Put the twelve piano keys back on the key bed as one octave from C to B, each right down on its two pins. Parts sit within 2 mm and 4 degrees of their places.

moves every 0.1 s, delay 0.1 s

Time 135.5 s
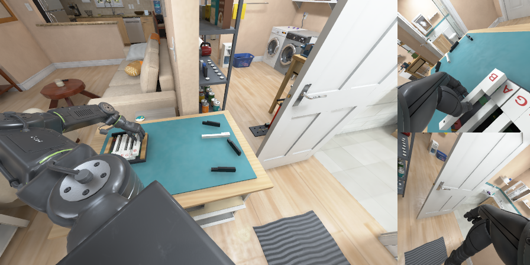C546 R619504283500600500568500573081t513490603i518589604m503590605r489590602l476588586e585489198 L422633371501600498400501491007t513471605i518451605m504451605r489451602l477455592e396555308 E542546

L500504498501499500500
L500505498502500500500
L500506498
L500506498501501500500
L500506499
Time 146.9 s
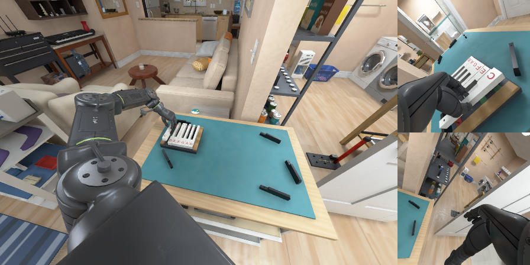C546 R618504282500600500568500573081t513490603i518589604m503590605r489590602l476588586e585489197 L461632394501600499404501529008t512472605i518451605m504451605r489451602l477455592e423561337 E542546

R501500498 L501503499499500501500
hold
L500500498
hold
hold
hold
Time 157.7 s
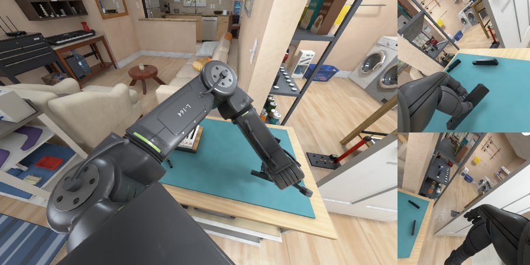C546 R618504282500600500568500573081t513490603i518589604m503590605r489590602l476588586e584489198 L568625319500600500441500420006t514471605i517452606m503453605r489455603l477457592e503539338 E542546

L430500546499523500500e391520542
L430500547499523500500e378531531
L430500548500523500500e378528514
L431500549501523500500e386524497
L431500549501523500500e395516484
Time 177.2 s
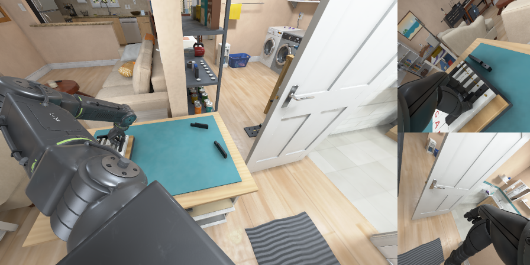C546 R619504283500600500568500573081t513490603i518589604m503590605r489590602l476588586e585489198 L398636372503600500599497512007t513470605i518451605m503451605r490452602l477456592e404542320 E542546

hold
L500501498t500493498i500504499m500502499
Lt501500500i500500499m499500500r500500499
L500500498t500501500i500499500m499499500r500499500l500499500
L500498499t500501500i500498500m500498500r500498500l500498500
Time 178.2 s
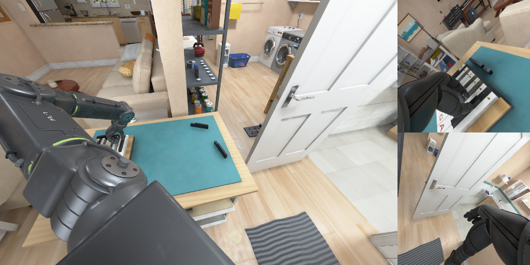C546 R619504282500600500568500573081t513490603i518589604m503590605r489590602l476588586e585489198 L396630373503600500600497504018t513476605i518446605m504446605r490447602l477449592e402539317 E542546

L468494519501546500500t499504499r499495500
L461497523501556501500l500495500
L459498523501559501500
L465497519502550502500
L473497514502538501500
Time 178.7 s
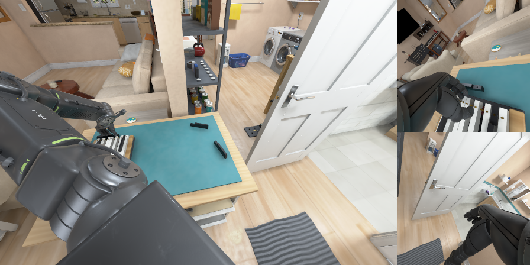C546 R619504283500600500568500573081t513490603i518589604m503590605r489590602l476588586e585489198 L382629383502600498578498437025t512480604i518442605m503442606r489442602l477440592e401533313 E542546

L480498510502529501500
L483499508501524500500
L484499508501523500500e503504507
L483499509501522501500e496513500
L482500510502522501500e486527488
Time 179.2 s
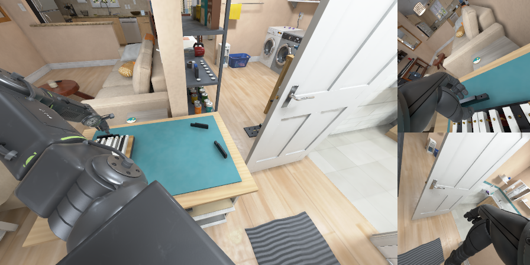C546 R619504283500600500568500573081t513490603i518589604m503590605r489590602l476588586e585489197 L375630387501600499549498413026t512480604i518442605m503442606r489442602l477440592e402535314 E542546

L482504509502522501500e481540480
L486509508501521500500
L491515505501516500500
L497517504501511500500
L500512502
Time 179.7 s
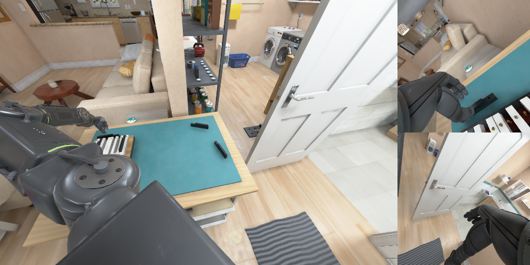C546 R619504283500600500568500573081t513490603i518589604m503590605r489590602l476588586e585489198 L369634390501600500526500403026t512480604i518442605m503442606r489442602l477440592e396551309 E542546

hold
hold
L500499498
hold
hold
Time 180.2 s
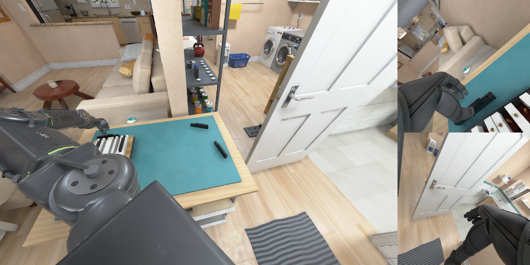C546 R619504283500600500568500573081t513490603i518589604m503590605r489590602l476588586e585489198 L369635391500600500524500403026t512480604i518442605m503442606r489442602l477440592e396553309 E542546

L500504498500499500500
L499510498
L499515498
L499516498500499500500t500499500i500501500m500502500r500501500l500501500
L499514498t500496500i500505500m500506500r500505500l500505500
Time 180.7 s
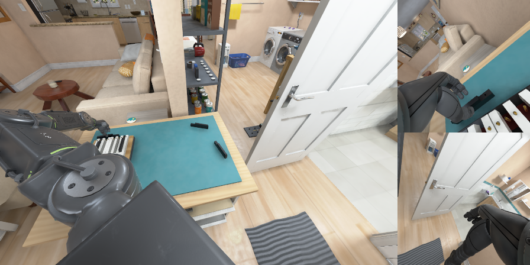C546 R619504283500600500568500573081t513490603i518589604m503590605r489590602l476588586e585489198 L369640390501600500525500403025t512480604i518442605m503442605r489442602l477440592e397556310 E542546

L500510499
L500505499t500496500i500505500m500506500r500505500l500505499
Lt500496501i500506500m500506500r500505500l500506499
Li500505500m500506500r500505500l500506500
Lt500496500i500506500m500506500r500505500
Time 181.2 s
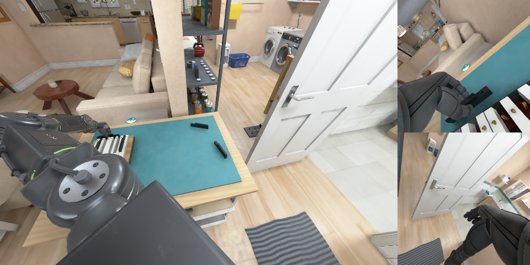C546 R619504283500600500568500573081t513490603i518589604m503590605r489590602l476588586e585489198 L369643391500600500525500403011t513474605i518450606m503451606r489450602l477449592e397558311 E542546

Lt500494500i500506500r500505500l500505500
Lt500498499i500506500m500501499r500505500l500506500
Lt500496499i500503500m500503499r500507500l500507500
Lt501491497i500503498m500504498r500501499
Lt501485495i500504497m500504498r501502499
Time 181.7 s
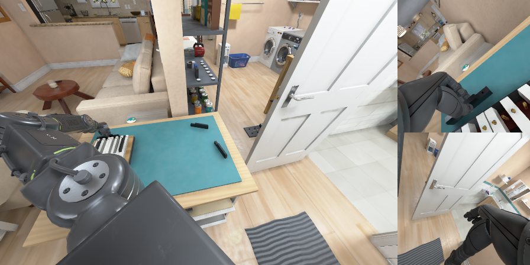C546 R619504283500600500568500573081t513490603i518589604m503590605r489590602l476588586e585489198 L369643391500600500525500403008t513475605i518454606m503454606r489455603l476456592e397558311 E542546

Lt501484495i499506497r501502499
L500497499i499507497m500504498r501501500l500501500
L500489498i499508497
L500479498t500487496i500509497r500502499
L501464498
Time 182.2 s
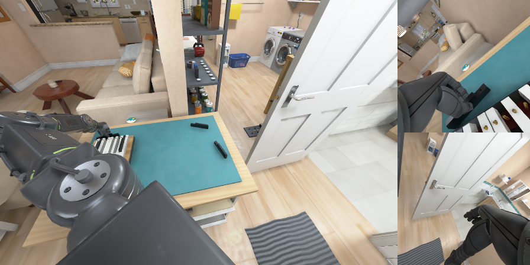C546 R619504283500600500568500573081t513490603i518589604m503590605r489590602l476588586e585489197 L369640390500600500525500403006t513472605i517453606m503454605r490455602l477459592e397556310 E542546

L502456498500498500500
L504457495500491500500
L508466493500485500500
L512480491500479500500
L515491489499477500500e529453531
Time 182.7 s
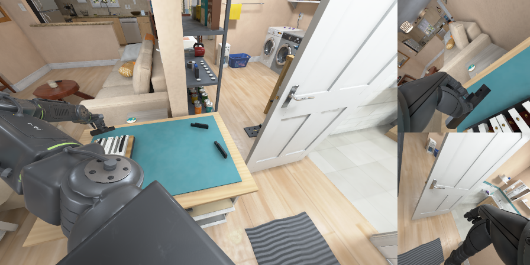C546 R619504283500600500568500573081t513490603i518589604m503590605r489590602l476588586e585489198 L370626389500600500536500407006t513472605i518453606m503454605r489456602l477459592e397542308 E542546

L517499488499475499500e528465529
L518502485499472498500e519477517
L522501481499461498500e510484505
L525499477500451499500t499487496m501504499
L528497474500444500500
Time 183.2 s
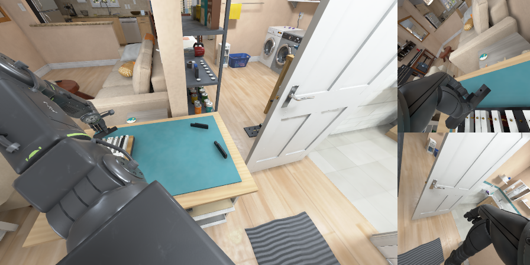C546 R619504282500600500568500573081t513490603i518589604m503590605r489590602l476588586e585489197 L378626382502600498576497435006t513472605i518453606m503454606r489456602l477459592e406527316 E542546

L530498473500443500500
L529499474500446499500
L525502476499452498500
L519506481499464498500
L512507487499476499500
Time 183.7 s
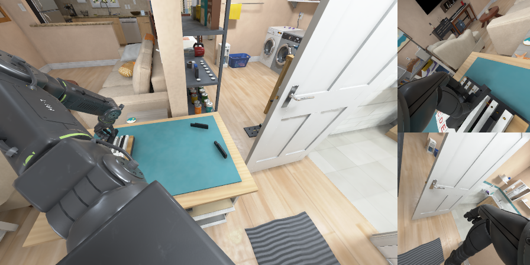C546 R619504283500600500568500573081t513490603i518589604m503590605r489590602l476588586e585489198 L388626374504600501600496497006t513473605i518453606m503454606r489456602l477459592e406528318 E542546

L506506492499487499500
hold
hold
hold
L502500498498503502500
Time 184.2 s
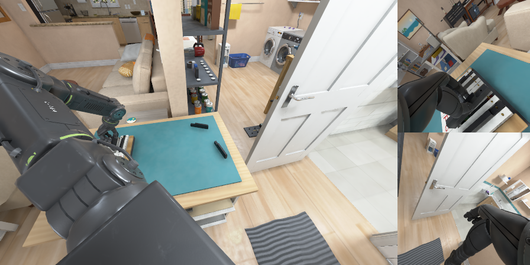C546 R619504283500600500568500573081t513490603i518589604m503590605r489590602l476588586e585489197 L390628372504600501599496513006t513473605i518453606m503454606r489456602l477459592e407530319 E542546

L503502498497505504500
L503503498497505504500
L502503499
L501503499
L500502499499501500500t498487496
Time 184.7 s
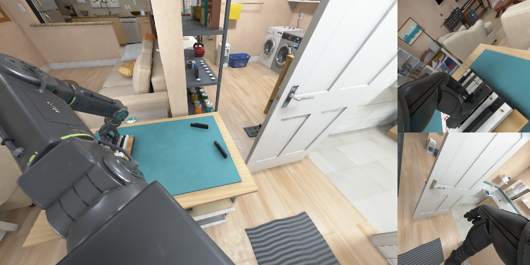C546 R619504283500600500568500573081t513490603i518589604m503590605r489590602l476588586e585489197 L391629371500600498600500508006t513473605i518453606m503454606r489456602l477459592e407532320 E542546

L500504499
L500505499498500499500
L500504499
hold
hold
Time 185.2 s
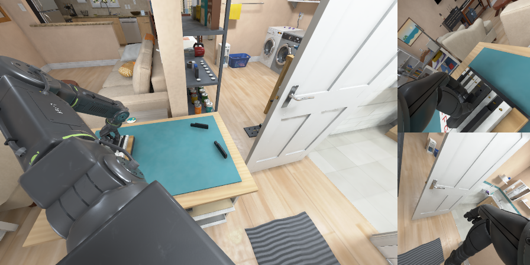C546 R619504283500600500568500573081t513490603i518589604m503590605r489590602l476588586e585489197 L391631371501600496600499508006t513473605i518453606m503454606r489456602l477459592e407533321 E542546

hold
L501497498501500501500
L501495498502500502500
L500494499500500502500
L498494500497500501500
L498497500
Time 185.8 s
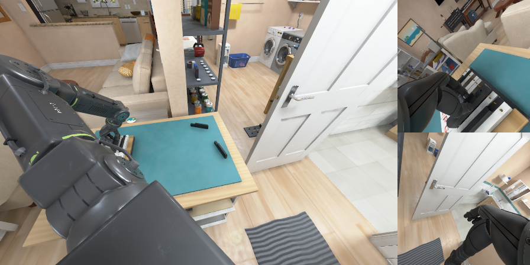C546 R619504283500600500568500573081t513490603i518589604m503590605r489590602l476588586e585489197 L391630371499600496600501508006t513473605i518453606m503454606r489456602l477459592e407533321 E542546

L499500500497500499500
L500503499498500499500
L500505499498500499500
hold
L500502499
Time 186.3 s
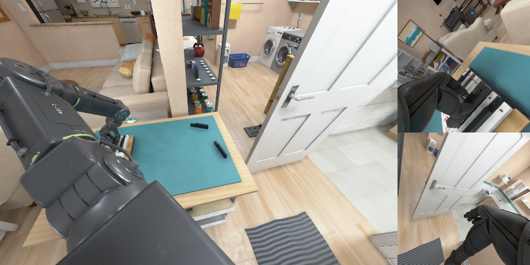C546 R619504283500600500568500573081t513490603i518589604m503590605r489590602l476588586e585489197 L391631372500600492600500508006t513473605i518453606m503454606r489456602l477459592e407534322 E542546

hold
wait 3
L500498498501499500500
L500499499500498500500
L500501499498499500500
L500503500
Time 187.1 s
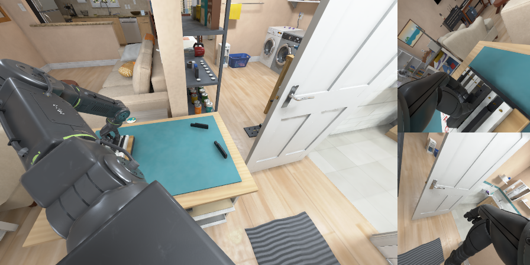C546 R619504283500600500568500573081t513490603i518589604m503590605r489590602l476588586e585489197 L391631372501600492600500509006t513473605i518453606m503454606r489456602l477459592e407536322 E542546

L500505499499500500500
L500506499501500500500
L500506498503500500500
L500506497504500501500
L500506497504500501500
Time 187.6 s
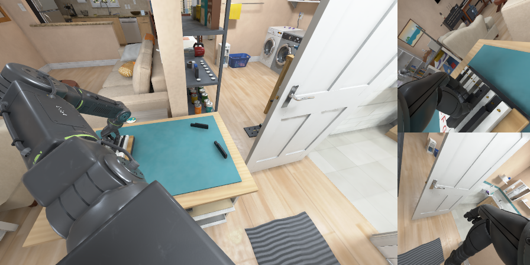C546 R619504283500600500568500573081t513490603i518589604m503590605r489590602l476588586e585489197 L391633372501600491600500509006t513473605i518453606m503454606r489456602l477459592e408537323 E542546

L500507497504500501500
hold
L500503498
L500500498501500500500
hold
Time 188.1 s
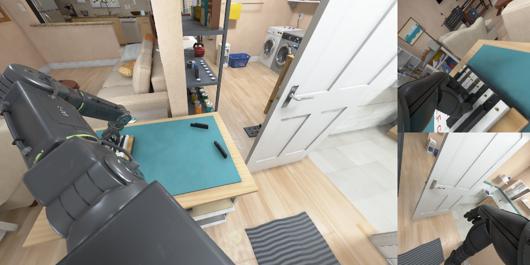C546 R619504283500600500568500573081t513490603i518589604m503590605r489590602l476588586e585489197 L390636371500600496600501509006t513473605i518454606m503454606r489456602l477459592e407538323 E542546

hold
hold
L500501499t499493498i499504498m500502499r500501500
Lt500499500i500500501m500500501r500501500
L500500499t500501500i500499500m500499500r500499500l500499500
L501498499t500502500i500498500m500498500r500498500l500498500
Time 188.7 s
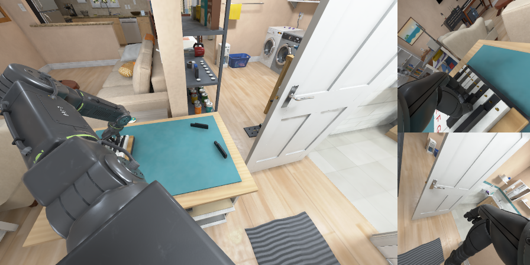C546 R619504283500600500568500573081t513490603i518589604m503590605r489590602l476588586e585489198 L390636372500600496600501509008t513474605i518453606m503454606r489456603l477459592e407538323 E542546

L500491499t500502499i500497499m500497499r500497500l500497500
L502483501500501500500t500498500i500501500m500501500r500501500l500501500
L508479509500506500500t500503500i500494500m500494500r500493500l500494500
L517481519500512500500t500507500i500490500m500489500r500489500l500486500
L530488533501521500500t500506499
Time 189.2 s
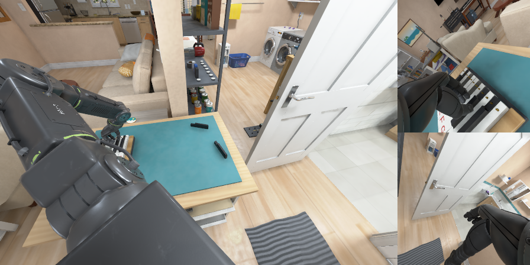C546 R619504282500600500568500573081t513490603i518589604m503590605r489590602l476588586e585489197 L392631373500600496600501506013t513476605i518450606m503450606r489452602l476455592e408535322 E542546

L543495546501529500500t500503500r500492500l500491500
L555498553501534500500i500498500l500494500
L563499555501537499500t500499500m500500499
L568499551502537499500
L572499547502538499500
